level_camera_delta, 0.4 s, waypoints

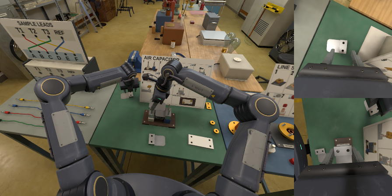R 30 493 420, -30 95 4, 15 0 99, 56. L -111 564 593, -8 93 37, 98 0 21, 54. Base. Camera 630, 0 73 68, 100 0 0

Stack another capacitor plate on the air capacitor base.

R499534499500500500489 L497529512500502500500
